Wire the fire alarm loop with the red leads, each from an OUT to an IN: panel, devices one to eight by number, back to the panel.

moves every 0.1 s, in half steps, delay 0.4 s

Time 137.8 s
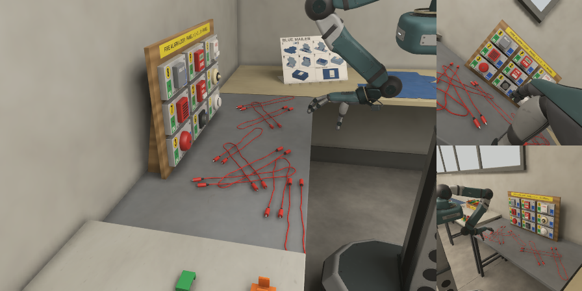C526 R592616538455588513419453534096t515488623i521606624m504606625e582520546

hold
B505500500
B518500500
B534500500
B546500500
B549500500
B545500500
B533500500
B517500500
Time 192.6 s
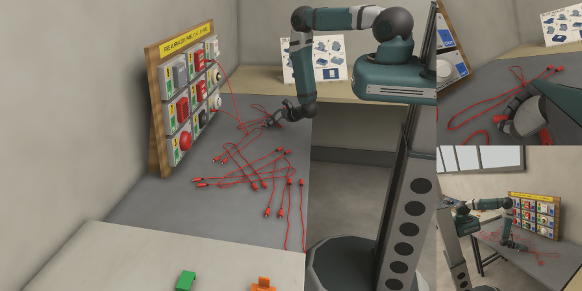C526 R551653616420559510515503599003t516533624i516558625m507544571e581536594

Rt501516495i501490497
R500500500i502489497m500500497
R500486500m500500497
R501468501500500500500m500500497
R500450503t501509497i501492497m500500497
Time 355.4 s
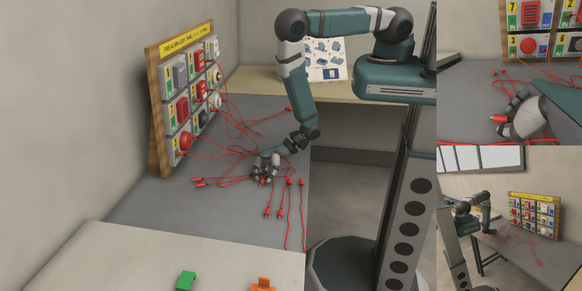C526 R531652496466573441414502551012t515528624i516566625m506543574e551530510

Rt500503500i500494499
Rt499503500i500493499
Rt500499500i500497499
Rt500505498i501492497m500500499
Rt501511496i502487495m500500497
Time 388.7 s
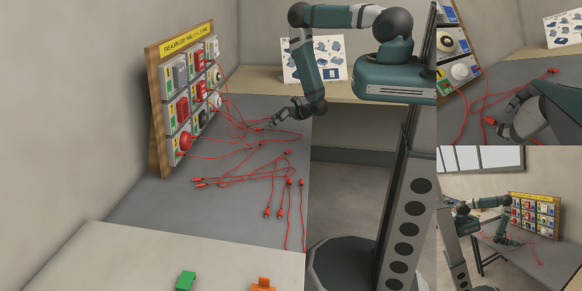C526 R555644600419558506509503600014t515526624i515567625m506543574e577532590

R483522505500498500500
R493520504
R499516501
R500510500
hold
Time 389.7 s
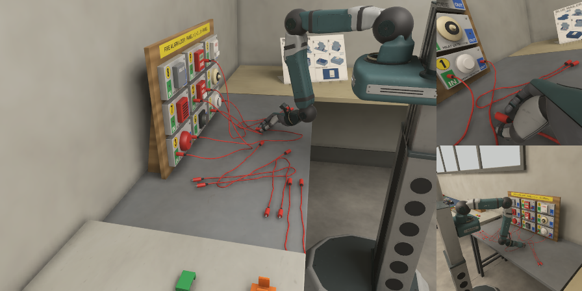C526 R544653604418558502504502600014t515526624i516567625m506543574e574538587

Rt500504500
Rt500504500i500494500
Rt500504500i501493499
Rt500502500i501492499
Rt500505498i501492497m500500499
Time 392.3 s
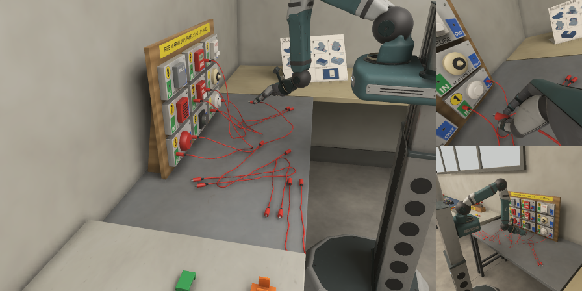C526 R536619609417555498513523597002t515535624i516559626m506545564e579498580

R435490521496498501500t502510497i502490497
R437498520499496499500t501506498i501494498
R437500520500494500500t501507498i501493498
R435500518500494500500t502508498i501492497
R435500518500496500500t501507498i500493498
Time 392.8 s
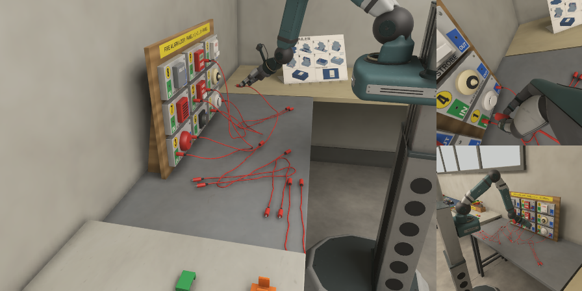C526 R521604616416553494519541589002t515535624i516559626m506545564e584484572

R441498519500496500500t502508498i501492498
R464500511t501506498i500494498
R490500504i501494498m500500501
R501498501501500501500
hold
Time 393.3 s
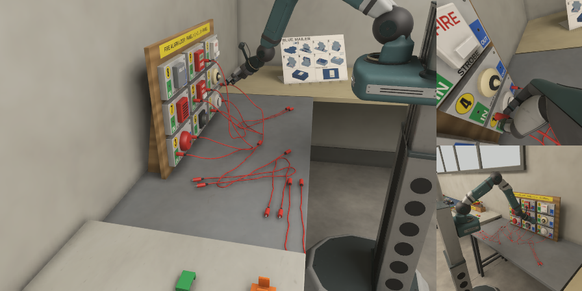C526 R503603621416554490516541590002t515535624i516559626m506545563e579489572

hold
hold
hold
hold
hold
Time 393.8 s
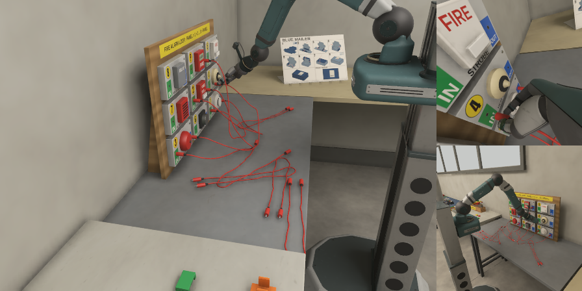C526 R499603623416553489514541590002t515535624i516560626m506545564e577491572

hold
R494500500496502498500
R487498501492502497500
R484498501490504495500
R486500499490504495500
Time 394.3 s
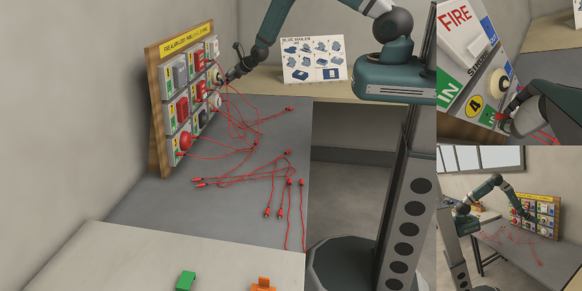C526 R499603623416553489514541590002t515535624i516560626m506545564e577491572

R492500500
hold
R500498500500500500500
Rt502505499m500500501
hold
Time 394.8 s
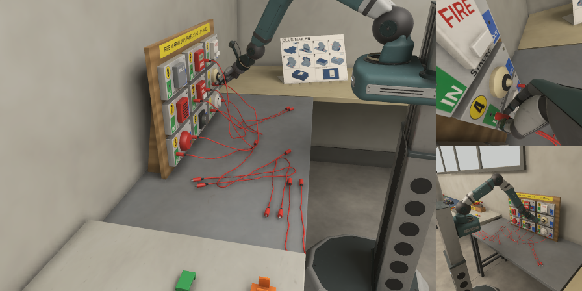C526 R496603623417555487518547587002t515535624i516560626m506545564e577492571

hold
hold
R494500503501496499500
R490500504504494496500
hold
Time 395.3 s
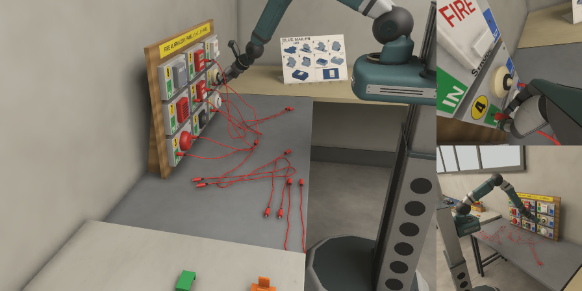C526 R496603623417555487518547586002t516535624i516559626m507545565e577491571

R497502500501498499500
hold
hold
hold
R499500501500496494500t501507498
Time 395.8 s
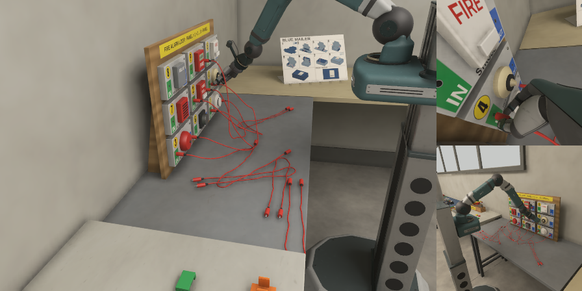C526 R494603623419557486517545588002t516535624i516559625m507545565e576492571

R499498501499494490500
R499498501499496493500
R496500501500498497500t500506498
hold
R496500501t501507498i501493498
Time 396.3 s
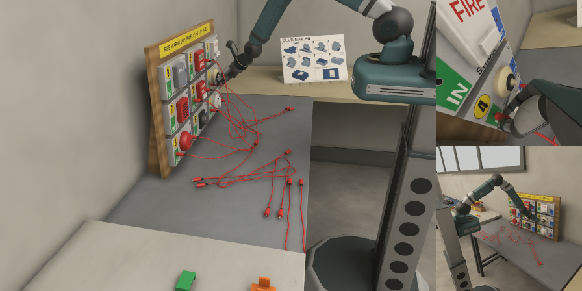C526 R494603623420558485516545588002t516535624i516559625m507545565e576492572

R496502501499502501500t501508498i501492498m500500499
R497502500496506504500t502509497i502490497
R497502500498504504500t502511497i502489497m500500498
R497500500503500503500t502512497i502488496
R496498501500498497500t503513496i502486495
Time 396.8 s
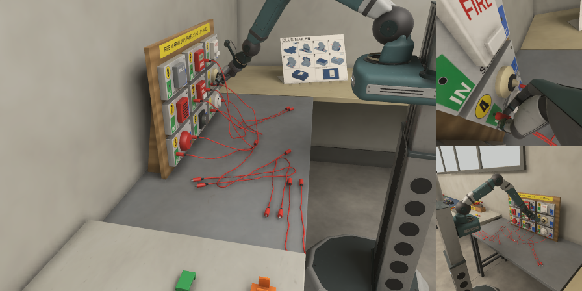C526 R494603623423561483516544588002t515535624i516559625m507545565e576492572

R494496503498496491500
R496498501495500494500
R497500500494506500500
R496502498497504503500
hold
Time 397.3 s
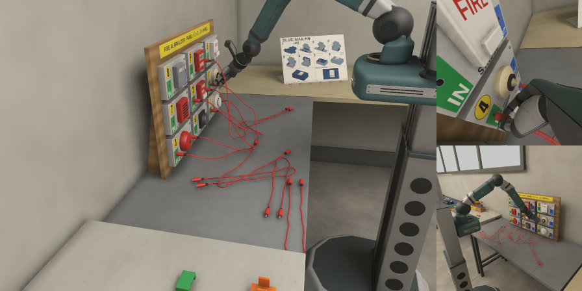C526 R494604623422560484517546587001t515536624i516559626m507545563e576492572

hold
R494498503491500487500
R493494504483500478500
R493494504493496487500
R494500503508492503500
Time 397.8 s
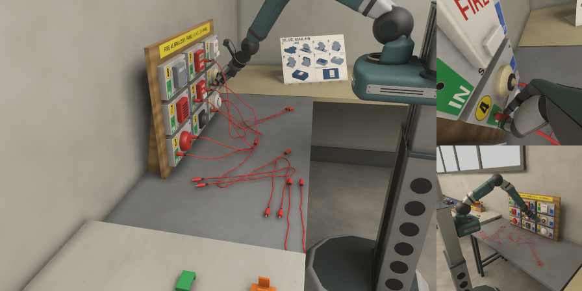C526 R494603623422561483519548586001t515536624i516559626m507545563e576492571

R496504498509500513500
R496506496502510517500
R494504497492516512500
R494502500486516502500
R491498502489504491500
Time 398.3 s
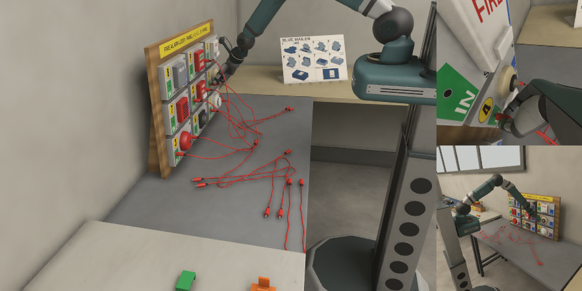C526 R493603624428566479521549584001t515536624i516559626m507545563e576492572

R491496505496492487500
R491496505505486490500
R491498502510484496500
R494502500510492505500
R496504498505504512500
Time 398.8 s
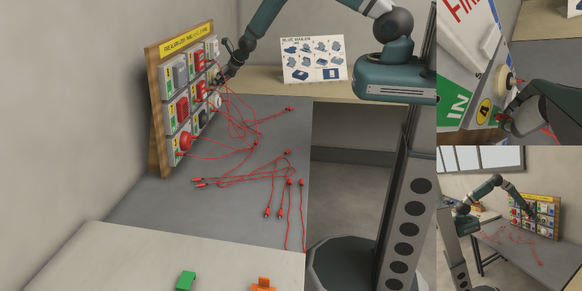C526 R493603623423562483526555579001t514536624i516559626m507545563e576492571

R496502498498506507500
R494500500496504498500
R493500501496502496500
hold
R494500500500500500500
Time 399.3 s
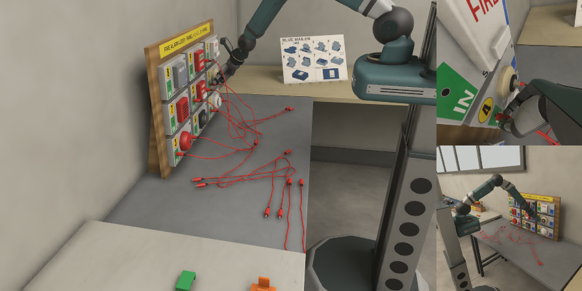C526 R493603624425564481521550584001t514536624i516559626m507545563e576492571

Rt505513496i502487496
Rt504510497i502490497
Rt501503499i500497499
R497502500t500499500i500501500
Rt500497500i500503500
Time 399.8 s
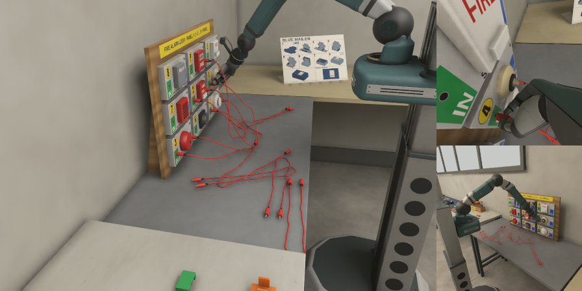C526 R493603624426564481524552582001t514536624i516559626m507545563e576492571

R499502499t500495500i500504500
R506506495500504503500t500496500
R513510494500508508500t500497500m500499505
R519512494499510511500t501498500m500499504
R522508494499510511500m500499508
R516504494500508508500
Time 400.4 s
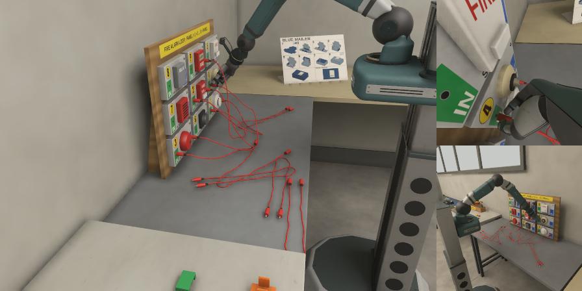C526 R493603624426564481523552582005t514533624i516562626m507545563e576493571

R509502498m500501504
R503502500499502501500m500500502
Rm500500502
hold
Rm499500502
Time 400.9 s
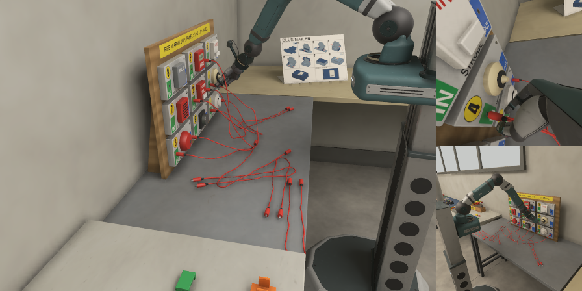C526 R497605622419557487525554580009t515530624i515564626m507543570e576492571

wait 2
R500500497
R499502496t500504501i500493500
hold
Rt500504500
Rt500503499i501496499
Rt500504500
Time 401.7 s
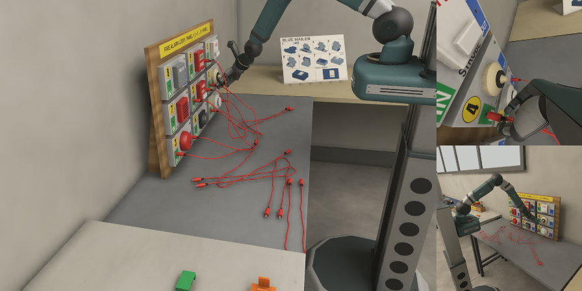C526 R497605622419557487526555579009t515530624i516564626m506543574e577492571

R499496501t500504499i501495498
R496492504t500509497i501490497m501500497
R491492505t501512495i502487495
R487494507t502513496i502486495m500500497
R481494506t503513495i503485494m500500497
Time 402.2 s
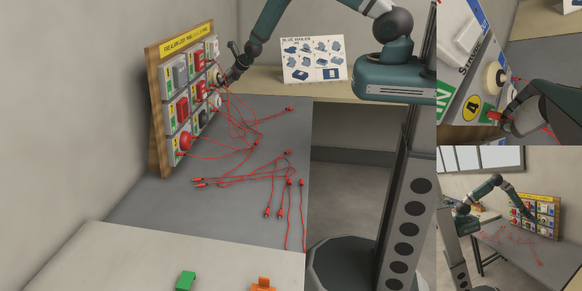C526 R497606622419557487526555579000t515535624i516556625m506543574e576492571

R477494505500500503500m500500497
R474496505m500500497
R471496504m500500497
hold
Rt503510497i502487495m500500497
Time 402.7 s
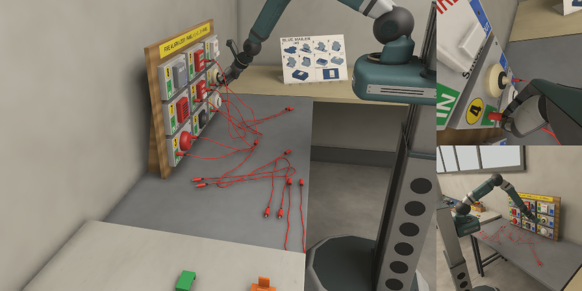C526 R496604623419557487526555579000t514538623i516555625m506543571e576492571

Rt502505499i501492498
Rt502503499i501494498m500501499
Rm500500501
hold
Ri501493498m500500503
